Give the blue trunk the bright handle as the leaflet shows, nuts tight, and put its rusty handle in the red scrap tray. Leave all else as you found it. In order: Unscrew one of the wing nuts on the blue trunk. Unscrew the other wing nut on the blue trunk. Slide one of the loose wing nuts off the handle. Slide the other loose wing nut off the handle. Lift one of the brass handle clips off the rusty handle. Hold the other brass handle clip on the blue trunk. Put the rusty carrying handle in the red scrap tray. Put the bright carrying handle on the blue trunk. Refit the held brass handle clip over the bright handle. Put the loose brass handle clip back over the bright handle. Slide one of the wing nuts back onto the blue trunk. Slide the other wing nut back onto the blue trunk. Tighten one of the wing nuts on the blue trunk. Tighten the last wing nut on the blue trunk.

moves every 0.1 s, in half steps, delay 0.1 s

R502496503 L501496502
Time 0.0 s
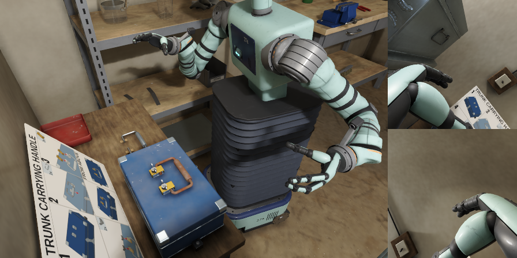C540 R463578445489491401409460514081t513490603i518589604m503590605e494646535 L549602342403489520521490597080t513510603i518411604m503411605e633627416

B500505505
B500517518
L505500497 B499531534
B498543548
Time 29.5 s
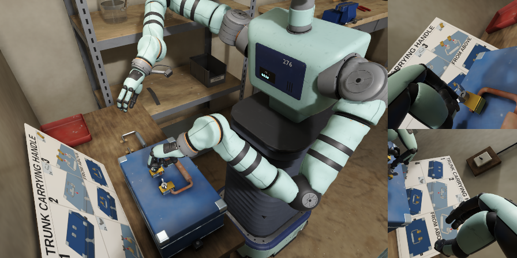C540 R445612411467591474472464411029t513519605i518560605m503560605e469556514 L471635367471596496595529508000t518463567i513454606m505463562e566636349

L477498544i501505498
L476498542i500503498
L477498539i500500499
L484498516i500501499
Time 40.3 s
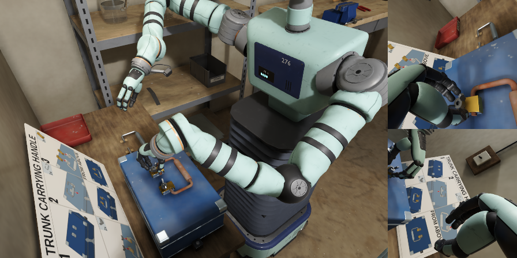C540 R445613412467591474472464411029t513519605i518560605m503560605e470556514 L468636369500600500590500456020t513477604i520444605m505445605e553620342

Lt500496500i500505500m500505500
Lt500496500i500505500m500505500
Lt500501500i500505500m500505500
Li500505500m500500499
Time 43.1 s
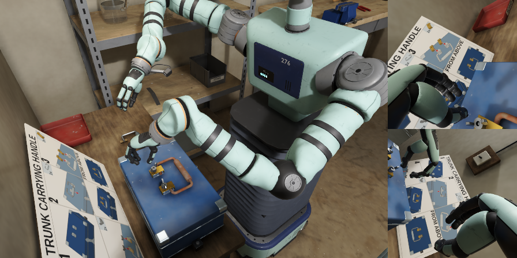C540 R445613412467591474472464411029t513519605i518560605m503560605e469556514 L462628369492600500600508501018t513476604i520446605m506445605e551618344

L552498439499494522500
L544500449498496517500
L534500459501496513500
L525498471501496509500
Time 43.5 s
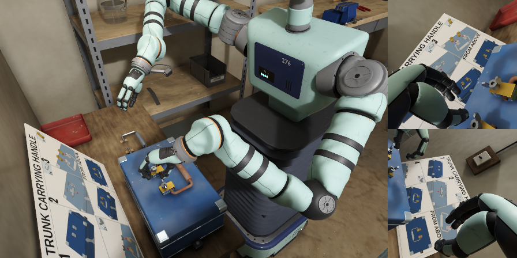C540 R445612412467591474472464411029t513519605i518560605m503560605e470556515 L473628354474597498596526505023t513478604i520443605m506443605e567625335

L514498485499498505500
hold
hold
hold
hold
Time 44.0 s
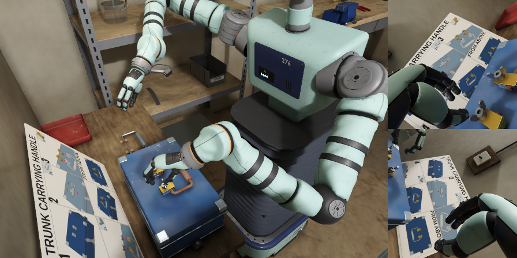C540 R445613412467591474472464411029t513519605i518560605m503560605e469556514 L475628351471596498595530506023t513478604i520443605m506443605e572627334

hold
L501496502
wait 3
Lt508497501i500493501m500497501
Lt529483496i501476499m500481504
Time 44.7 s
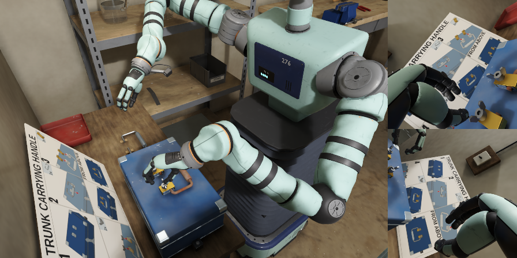C540 R445613412467591474472464411029t513519605i518560605m503560605e469556514 L475628352471596498595529507023t513478604i520442605m506443605e572627334

Lt541467483i502455490m500463502
Lt534454469i502451480m499441485
Lt507450463i501466482m498448477
Lt492464472
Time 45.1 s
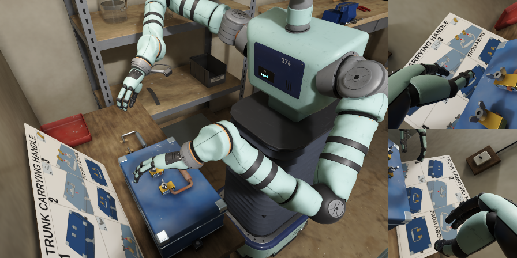C540 R445613412467591474472464411029t513519605i518560605m503560605e470556514 L475628352471596498595529507035t559441584i522393593m505392602e572627334

Lt494483485i500492493m499492493
Lt496496496i498502502m499504504
Lt498509506i493524517m499530517
Lt491521511i491553523m500570507
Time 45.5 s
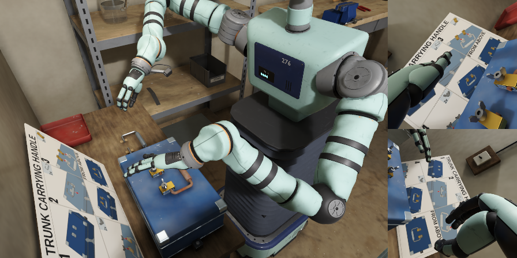C540 R445613412467591474472464411029t513519605i518560605m503560605e470556514 L475628352471596498595529506023t552415563i522383585m504375590e572627334

Lt482532509i495567514m501579477
Lt473537498i499552503m502554461
hold
Lt486517495
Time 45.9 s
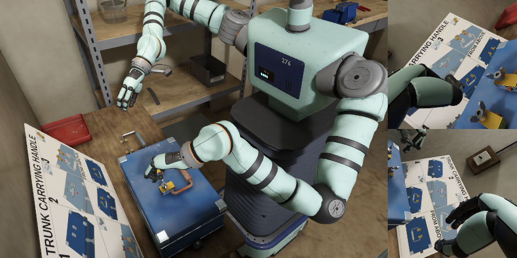C540 R445613412467591474472464411029t513519605i518560605m503560605e470556514 L475628352471596498595529506000t532445573i514449607m504459579e572627334

Lt493507499i500504499m500502494
L502498499t498502499i500503499m500501495
L502504499t499501499i500502499m500500496
L503514501t499501499
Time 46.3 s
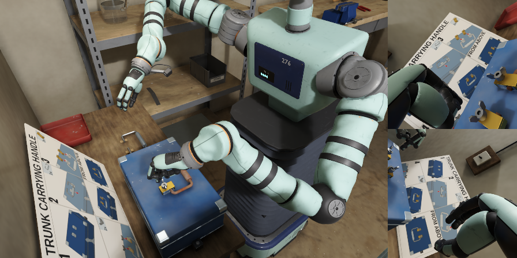C540 R445613412467591474472464411029t513519605i518560605m503560605e470556514 L475628352471596498595529506000t519462568i514459605m505464563e572627334

L503518501
L501518502i500499500
L501518502502500499500t499500500i500499500
L503516501i500499500
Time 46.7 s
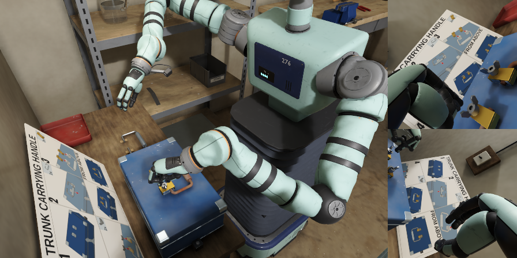C540 R445613412467591474472464411029t513519605i518560605m503560605e470556514 L475633352471596498595529507000t518463568i515462604m505463562e574629335

L509510495i500499500
L516502491i500499500
L521498492
L523496496i499497501
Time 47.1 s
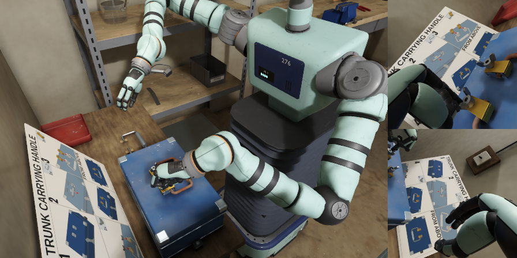C540 R445613412467591474472464411029t513519605i518560605m503560605e469556514 L476635351471596498595529507000t518463568i515462604m505463562e576630335

L522496501i499497501
L517496506i500499501
L513496511i500499500
L508498514
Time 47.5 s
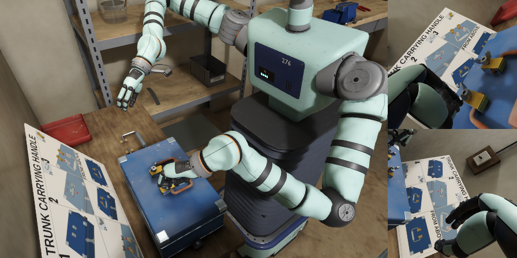C540 R445612412467591474472464411029t513519605i518560605m503560605e470556514 L480635351471596498595529507000t517463568i515461604m505463562e579631334

L504498519
L500496521i500501500
L495496519
L490496518i500500501
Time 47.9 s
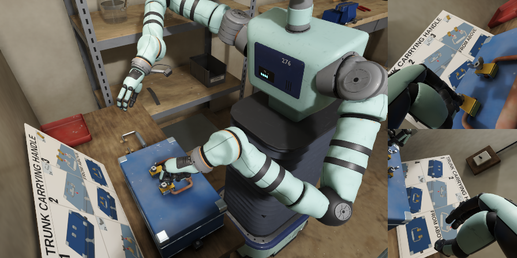C540 R445613412467591474472464411029t513519605i518560605m503560605e469556514 L480635355471596498595529507000t517463568i515461604m505463562e579632335

L486498513
L484498509
L484496505
L486496499
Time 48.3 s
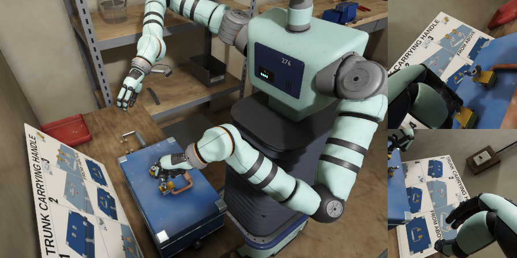C540 R445613412467591474472464411029t513519605i518560605m503560605e469556514 L477635358471596498596529507000t517463568i515461604m505463562e575632337

L490496494
L491496489
L495496484
L502496483
